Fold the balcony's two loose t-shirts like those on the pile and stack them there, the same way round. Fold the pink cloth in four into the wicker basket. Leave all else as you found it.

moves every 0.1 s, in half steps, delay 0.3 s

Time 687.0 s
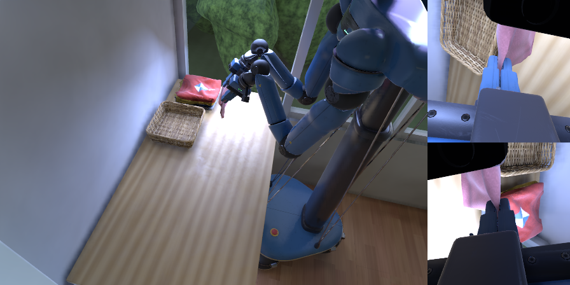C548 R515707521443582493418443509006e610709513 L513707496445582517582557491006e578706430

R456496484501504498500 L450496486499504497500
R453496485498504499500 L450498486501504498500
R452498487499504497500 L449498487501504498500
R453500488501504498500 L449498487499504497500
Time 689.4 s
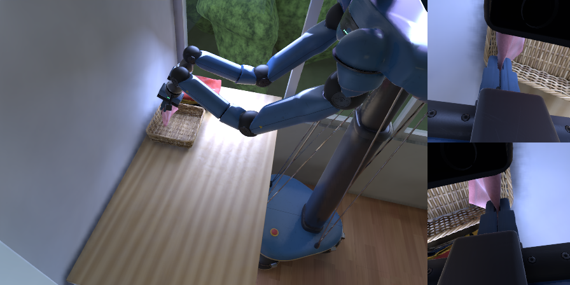C548 R454717514456590498412457522006e558685513 L448717491462590522588543478006e538685439

R500516500 L500516500500500500500
hold
hold
hold
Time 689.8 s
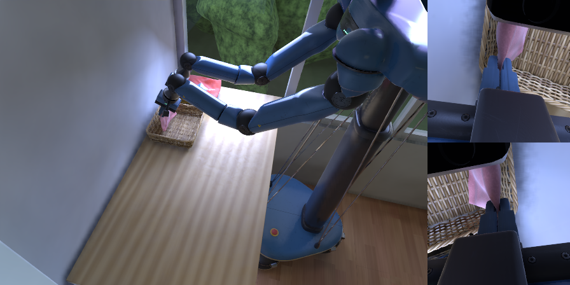C548 R452725515457590498411459522006e556683513 L446725491464591522589541478006e536683439

R500500500
hold
hold
hold
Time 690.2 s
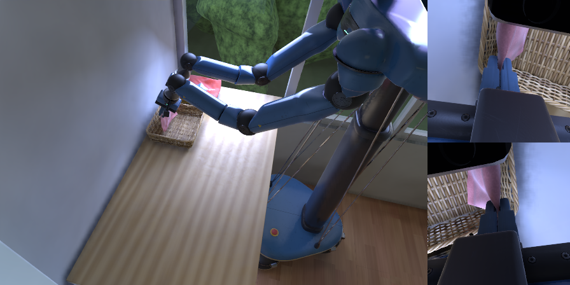C548 R452725515457590498412459522006e556684513 L446725491463590522589541478006e536683439

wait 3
R490500501 L490500501
R480502502 L480502502502500501500
R473504502503502502500 L473504502502500504500
R473508502 L474508500502500504500
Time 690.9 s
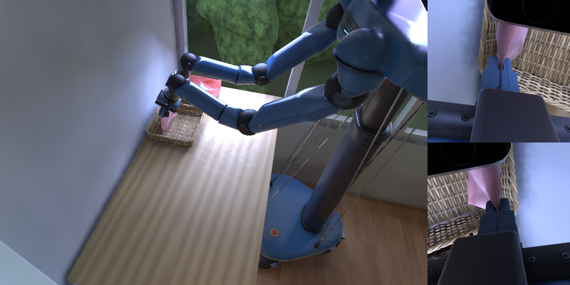C548 R452725515457590498412459522006e556683513 L446725491463591522589541478006e536683439

R484512499503500502500 L484510499
R498512499503500502500 L498514499502502501500
R514518497 L513518498
R522522495502502501500 L521522496502500501500
